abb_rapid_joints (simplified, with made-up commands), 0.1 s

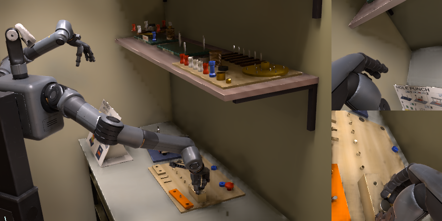R joints -35 71 12 75 116 -40 -57, 303 -686 888, 0 1 -100, 100 9 0, 27, tips 16 25 124, 25 69 125, 6 69 125, -13 40 67. L joints 82 58 -44 117 70 -101 69, 555 87 1357, 0 0 -100, -100 0 0, 96, tips 17 13 122, 29 -106 123, 6 -107 125, -18 -107 121. Torso joints 784. Base. Camera -1045 -1360 1779, 81 49 -33, 49 -87 -7
T_ROB_R: MoveAbsJ [-34.8,71.1,12.2,75.4,115.8,-39.9,-56.8], v10, fine, tool0;
T_ROB_R: g_MoveTo 27.3;
T_ROB_R: Set_thumb [16.4,24.9,123.8];
T_ROB_R: Set_index [25.5,68.7,125.0];
T_ROB_R: Set_middle [5.6,68.8,124.7];
T_ROB_R: Set_ring [-13.1,40.2,66.7];
T_ROB_L: MoveAbsJ [81.6,57.8,-44.4,116.7,70.5,-101.5,69.3], v10, fine, tool0;
T_ROB_L: g_MoveTo 96.0;
T_ROB_L: Set_thumb [16.9,12.7,121.9];
T_ROB_L: Set_index [29.1,-106.0,123.5];
T_ROB_L: Set_middle [5.6,-106.9,124.6];
T_ROB_L: Set_ring [-18.0,-107.0,121.0];
Set_torso [784.1];
Set_base [0.0,0.0,0.0];

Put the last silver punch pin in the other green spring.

T_ROB_R: MoveAbsJ [-34.7,71.1,12.0,75.3,115.7,-39.9,-56.8], v20, fine, tool0;
T_ROB_R: g_MoveTo 20.7;
T_ROB_R: Set_thumb [16.3,30.9,123.8];
T_ROB_R: Set_index [24.5,62.8,125.0];
T_ROB_R: Set_middle [5.6,63.8,124.7];
T_ROB_R: Set_ring [-13.2,40.5,66.1];
T_ROB_L: MoveAbsJ [81.7,57.7,-44.4,116.6,70.5,-101.5,69.3], v10, fine, tool0;
